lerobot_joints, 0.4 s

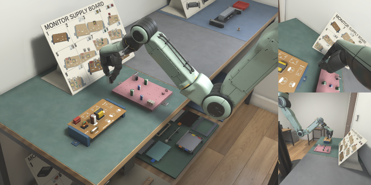R joints 21 18 112 -10 -92 13, 613 -224 134, 2 -2 -100, 79 -61 3, 0, tips 19 42 148, 22 69 150, 8 54 76, -13 52 68. Torso joints 634. Camera 479 887 876, 2 -81 -59, -100 -6 6
{"j1.pos": 20.9, "j2.pos": 17.6, "j3.pos": 111.8, "j4.pos": -10.5, "j5.pos": -91.8, "j6.pos": 12.8, "grip.pos": 0, "thumb_x.pos": 19.4, "thumb_y.pos": 42.5, "thumb_z.pos": 148.3, "index_x.pos": 21.6, "index_y.pos": 68.5, "index_z.pos": 150.2, "middle_x.pos": 8.3, "middle_y.pos": 54.0, "middle_z.pos": 76.3, "ring_x.pos": -13.2, "ring_y.pos": 51.6, "ring_z.pos": 67.8, "t1.pos": 634.3}

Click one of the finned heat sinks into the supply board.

{"j1.pos": 8.5, "j2.pos": 20.3, "j3.pos": 107.3, "j4.pos": -17.9, "j5.pos": -92.5, "j6.pos": 22.6, "grip.pos": 0, "thumb_x.pos": 21.3, "thumb_y.pos": 55.5, "thumb_z.pos": 144.2, "index_x.pos": 23.4, "index_y.pos": 56.1, "index_z.pos": 145.8, "middle_x.pos": 8.2, "middle_y.pos": 53.1, "middle_z.pos": 76.8, "ring_x.pos": -13.2, "ring_y.pos": 51.7, "ring_z.pos": 67.9, "t1.pos": 634.4}
